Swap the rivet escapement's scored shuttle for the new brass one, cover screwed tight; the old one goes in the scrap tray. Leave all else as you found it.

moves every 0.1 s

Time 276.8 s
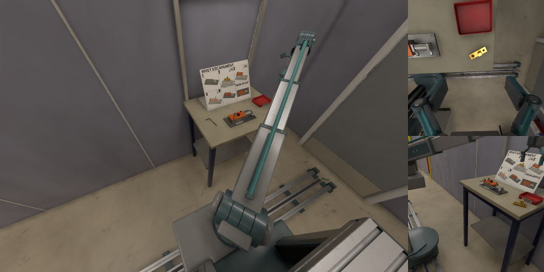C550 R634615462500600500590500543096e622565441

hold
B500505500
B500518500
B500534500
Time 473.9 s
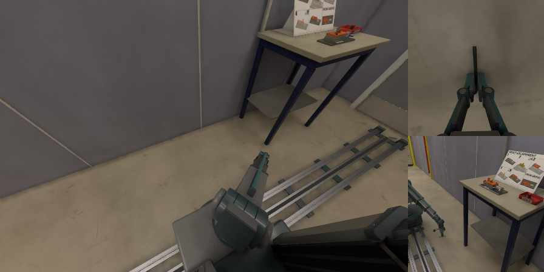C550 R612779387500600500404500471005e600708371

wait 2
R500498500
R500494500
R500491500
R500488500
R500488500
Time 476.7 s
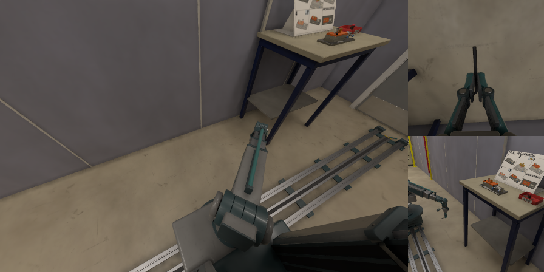C550 R590713403501600501408501462005e579650381

R467441525500496500500
R471447522500496500500
R476455518
R484471512500498500500
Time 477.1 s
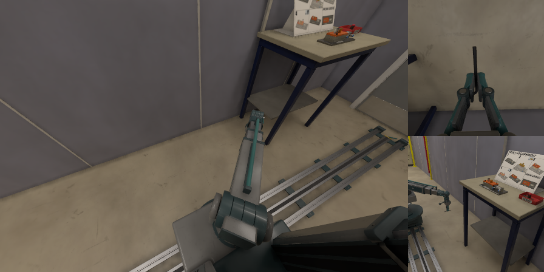C550 R580695410501600501409501458005e571635387

R492485507
hold
hold
hold
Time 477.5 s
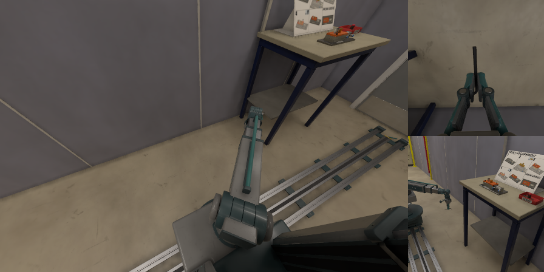C550 R578691412501600500410501457005e569632388

hold
R500499500e500499499
R500496500
R500493500e500493500
R500489500e500489500
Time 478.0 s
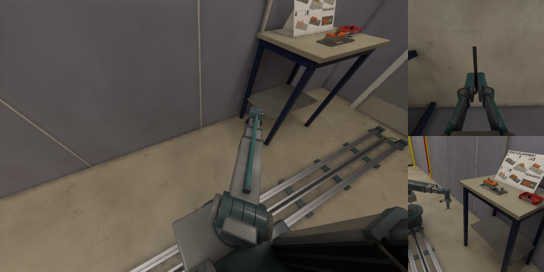C550 R578691412501600500410501457005e569632388

R500485500e500484500
R500481500e500480500
R500477500e500477499
R500473500e500473500
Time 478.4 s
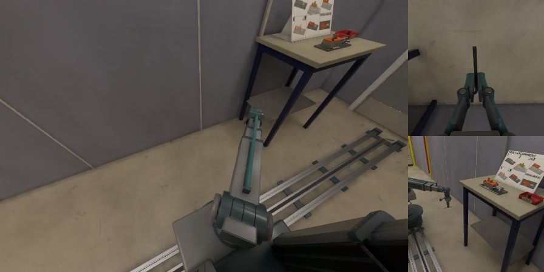C550 R581693409501600501410501457005e572635385

R500469500e500469500
R500464500e499465499
R500464500e500465500
R500466500e500466500
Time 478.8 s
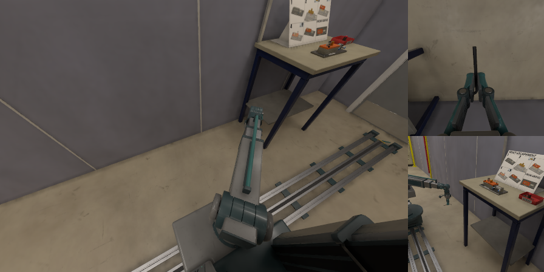C550 R579687414501600501410501456005e570628390

R500467500e500468500
R500472500e500472500
R500473500e500473500
R500473500e500473500
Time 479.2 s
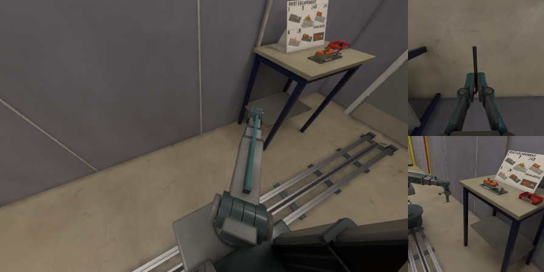C550 R576692413501600501410501456005e567635389

R500473500e500473500
R500473500e500473500
R500474500e500474500
R500474500e500474500
